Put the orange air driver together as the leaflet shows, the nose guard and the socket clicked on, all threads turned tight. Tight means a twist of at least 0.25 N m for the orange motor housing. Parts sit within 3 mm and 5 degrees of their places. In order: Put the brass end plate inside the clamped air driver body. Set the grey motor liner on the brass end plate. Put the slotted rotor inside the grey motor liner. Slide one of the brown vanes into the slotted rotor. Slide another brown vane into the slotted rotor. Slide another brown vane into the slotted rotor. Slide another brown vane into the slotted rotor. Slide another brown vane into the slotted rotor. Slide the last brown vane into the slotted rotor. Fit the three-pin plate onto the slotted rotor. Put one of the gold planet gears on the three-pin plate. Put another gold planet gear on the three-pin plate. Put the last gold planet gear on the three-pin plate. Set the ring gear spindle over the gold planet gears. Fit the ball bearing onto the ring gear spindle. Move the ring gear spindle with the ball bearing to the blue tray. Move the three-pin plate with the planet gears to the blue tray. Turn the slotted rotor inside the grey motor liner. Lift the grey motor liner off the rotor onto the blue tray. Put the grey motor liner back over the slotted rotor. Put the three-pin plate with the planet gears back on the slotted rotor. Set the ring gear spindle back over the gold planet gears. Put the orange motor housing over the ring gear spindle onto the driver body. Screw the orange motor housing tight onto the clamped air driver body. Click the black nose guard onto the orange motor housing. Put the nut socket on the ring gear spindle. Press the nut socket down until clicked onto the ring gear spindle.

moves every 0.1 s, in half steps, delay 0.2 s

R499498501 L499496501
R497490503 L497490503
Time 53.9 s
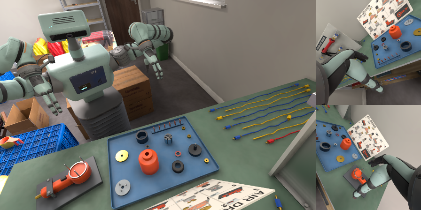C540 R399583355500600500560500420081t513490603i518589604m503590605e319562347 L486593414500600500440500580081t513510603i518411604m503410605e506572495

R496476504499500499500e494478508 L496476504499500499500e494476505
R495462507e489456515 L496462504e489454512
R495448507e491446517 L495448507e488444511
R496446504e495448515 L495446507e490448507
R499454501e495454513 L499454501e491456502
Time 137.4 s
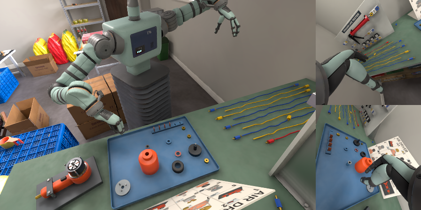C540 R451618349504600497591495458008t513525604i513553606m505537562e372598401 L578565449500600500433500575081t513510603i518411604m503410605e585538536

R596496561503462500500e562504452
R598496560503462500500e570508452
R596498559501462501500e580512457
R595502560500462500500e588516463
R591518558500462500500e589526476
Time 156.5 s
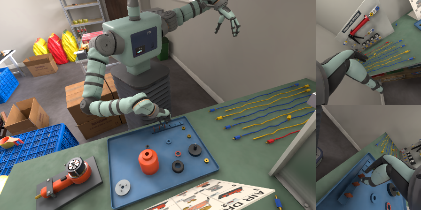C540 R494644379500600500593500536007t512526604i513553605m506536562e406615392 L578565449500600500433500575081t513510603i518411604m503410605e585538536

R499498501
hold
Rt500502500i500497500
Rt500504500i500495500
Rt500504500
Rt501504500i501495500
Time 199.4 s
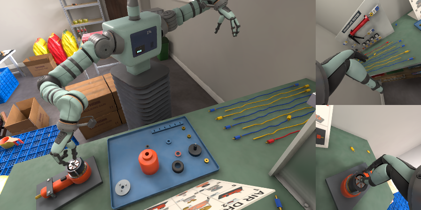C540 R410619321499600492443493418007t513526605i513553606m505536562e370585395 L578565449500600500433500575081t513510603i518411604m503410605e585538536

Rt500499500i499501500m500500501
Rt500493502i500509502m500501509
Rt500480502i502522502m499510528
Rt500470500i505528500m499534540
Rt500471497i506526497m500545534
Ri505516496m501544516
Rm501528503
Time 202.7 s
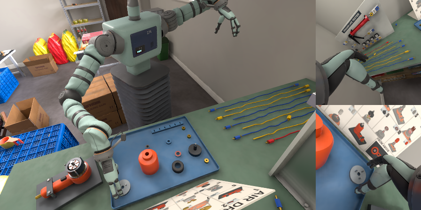C540 R448645310500600500528500404071t512498605i520581606m505582605e391600387 L578565449500600500433500575081t513510603i518411604m503410605e585538536

hold
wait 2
R508508500500498500500
R516518497500494500500
R513522496
R504520499
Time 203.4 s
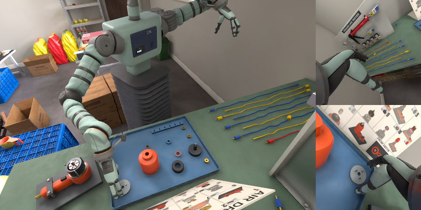C540 R448646310500600500528500404071t512498605i520581606m505582605e392600387 L578565449500600500433500575081t513510603i518411604m503410605e585538536

R499516501
R497510503
hold
R500500503
Rm500499500
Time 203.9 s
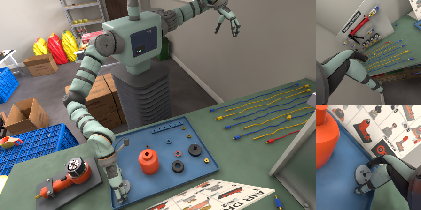C540 R450651309500600500530500405071t512498605i520581606m505582605e394603387 L578565449500600500433500575081t513510603i518411604m503410605e585538536

Rt500505500i500498500m500496500
Rt501510501i500496500m501494500
R499498501t501512501i500495501m501493501
R499496501t501511500i500495500m500493500
Rt500509500i500496500m500495500
Rt500507500i500496500m500496500
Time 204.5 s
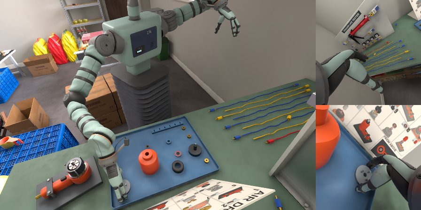C540 R450651309500600500530500405062t513503605i520578606m505578605e394603387 L578565449500600500433500575081t513510603i518411604m503410605e585538536

Rt500507499i500495500m500495500
Rm500495500
Rt500507499
Rt500509499i499494499m500494499
Rm500493499
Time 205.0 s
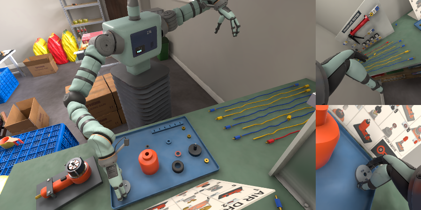C540 R450651309500600500530500405050t513510605i520572606m505572605e394602387 L578565449500600500433500575081t513510603i518411604m503410605e585538536

Rt500510499
hold
hold
R500472503
R500446503500504500500
R500422503500508500500
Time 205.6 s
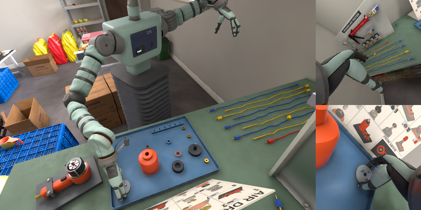C540 R450651309500600500530500405049t513510605i520571605m505571605e394603387 L578565449500600500433500575081t513510603i518411604m503410605e585538536

R497404503499510499500
R491394505500510500500
R481396509500512500500
R460408515500516500500
R434424522500518500500
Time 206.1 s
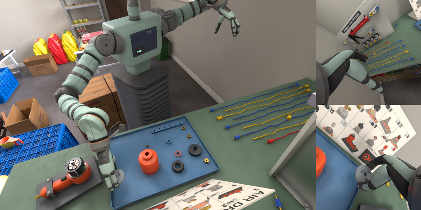C540 R449628309500600500522500403049t513509605i520571605m505571605e391594384 L578565449500600500433500575081t513510603i518411604m503410605e585538536

R415450528500520500500e441464527
R404474531501524501500e437474538
R398492533503524500500e437480546
R401500533501524499500e442486550
R406506531500524500500e451500553
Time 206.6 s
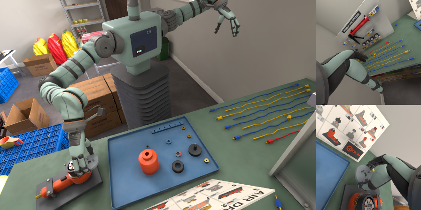C540 R428614316500600499503499400049t513509605i520571605m505571605e376583389 L578565449500600500433500575081t513510603i518411604m503410605e585538536

R417514527501520501500
R444524518501514501500
R473532511500508503500
R490520507
R497504503
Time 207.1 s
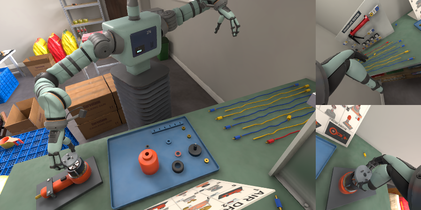C540 R408618322501600500486500401049t513509605i519571605m505571605e364584402 L578565449500600500433500575081t513510603i518411604m503410605e585538536

hold
hold
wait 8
R501496504
hold
hold
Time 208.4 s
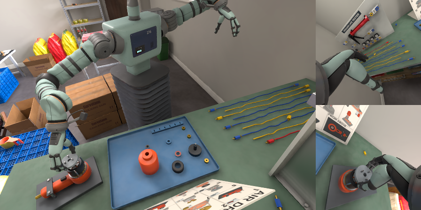C540 R407620322500600500486500401049t513509605i519571605m505571605e363585403 L578565449500600500433500575081t513510603i518411604m503410605e585538536

hold
R500498503499500499500
R501498504499498499500
R501498504499496499500
R501500504t501511499i501495500m499494499
R500502503
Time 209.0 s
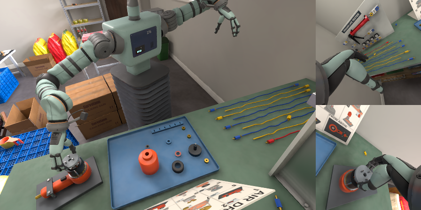C540 R408621323500600499487499401049t513509605i519571605m505571605e363586404 L578565449500600500433500575081t513510603i518411604m503410605e585538536

R500500503
R500500503
R500500503
R500502503
R500506503
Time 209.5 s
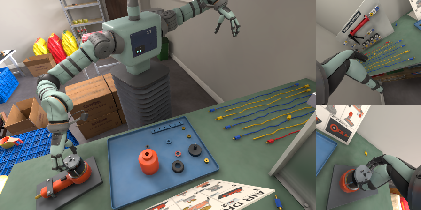C540 R408622323501600499487499401049t513509605i520571605m505571605e363586404 L578565449500600500433500575081t513510603i518411604m503410605e585538536

R500506503
R500504503
R500502503
R500500503
R500500503
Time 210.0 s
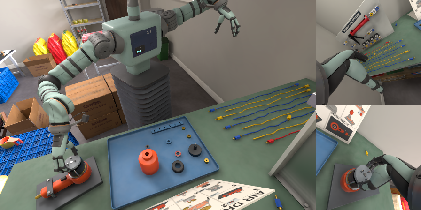C540 R408624323501600499487499401049t513510605i520571605m505571605e363588405 L578565449500600500433500575081t513510603i518411604m503410605e585538536

R500500503
R500502503
R500504503
R500504503
hold
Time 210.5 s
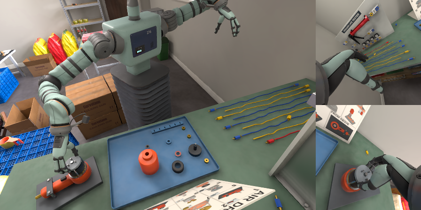C540 R408625323501600499487499401049t513510605i520571605m505571605e364588405 L578565449500600500433500575081t513510603i518411604m503410605e585538536

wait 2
Rt500505500i500497500m500497500
Rt499500500i500499500m500499500
Rt500499500i500501500m500501500
Rt500498500i500502500m500502500
Rt500498500i500503500m500502500
Rt500497500i500503500m500503500
Rt500492500i500507500m500507500
Ri500505500m500506500
hold
